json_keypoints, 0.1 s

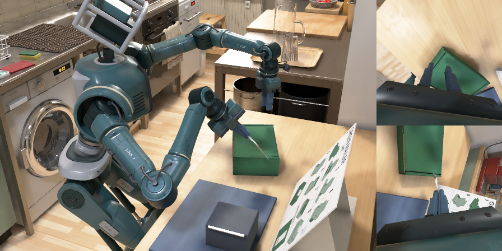R 487 -165 991, 66 25 -71, 66 26 70, 0. L 581 113 960, 1 0 -100, 37 -93 0, 28. Base. Camera 402 -1393 1682, -7 88 -47, 100 7 -2
{"right": {"points": [407.9, -195.3, 1076.6, 480.0, -167.8, 984.2, 493.4, -162.4, 998.4]}, "left": {"points": [580.0, 113.0, 1080.0, 589.6, 90.5, 960.1, 572.0, 135.3, 959.9]}, "base": [0.0, 0.0, 0.000]}

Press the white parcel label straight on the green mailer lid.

{"right": {"points": [408.2, -129.4, 1062.4, 490.1, -111.4, 975.9, 503.0, -108.3, 991.2]}, "left": {"points": [579.9, 113.0, 1080.0, 589.4, 90.4, 960.1, 571.9, 135.2, 960.0]}, "base": [0.0, 0.1, 0.000]}
